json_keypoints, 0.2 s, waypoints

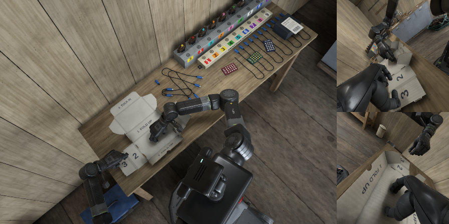R 420 -138 17, 1 0 -100, 30 95 0, 44, tips 15 17 124, 23 76 125, 6 77 125, -10 40 66, -21 39 59. L 488 100 70, -4 -19 -98, 21 96 -20, 16, tips 17 -25 106, 17 -69 107, 6 -44 74, -10 -40 66, -22 -40 59. Base. Camera 6 135 1484, 29 -26 -92, -81 -59 -9
{"right": {"points": [419.3, -138.1, 137.4, 410.6, -168.8, 17.4, 429.9, -107.7, 17.4], "thumb": [14.9, 17.2, 124.4], "index": [23.5, 75.8, 125.4], "middle": [6.1, 76.6, 125.1], "ring": [-9.6, 40.1, 66.0], "little": [-21.2, 39.4, 59.3]}, "left": {"points": [493.5, 122.8, 187.6, 492.0, 116.8, 66.3, 484.4, 82.2, 73.5], "thumb": [17.5, -25.4, 106.5], "index": [17.1, -69.1, 107.3], "middle": [6.3, -44.0, 74.3], "ring": [-9.8, -40.3, 66.0], "little": [-21.8, -39.6, 59.3]}, "base": [0.0, 0.0, 0.000]}

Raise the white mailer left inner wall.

{"right": {"points": [416.3, -139.5, 123.1, 406.6, -172.0, 3.2, 426.4, -108.0, 3.0], "thumb": [16.9, 16.9, 125.4], "index": [24.6, 80.7, 126.2], "middle": [6.2, 76.9, 125.2], "ring": [-9.7, 40.2, 66.1], "little": [-21.3, 39.4, 59.0]}, "left": {"points": [501.7, 145.6, 142.9, 500.3, 139.4, 21.8, 492.7, 105.0, 28.9], "thumb": [17.5, -25.1, 106.5], "index": [17.6, -68.4, 107.5], "middle": [6.3, -44.1, 73.7], "ring": [-9.8, -40.3, 65.8], "little": [-21.7, -39.6, 59.4]}, "base": [-0.1, -0.2, -0.001]}
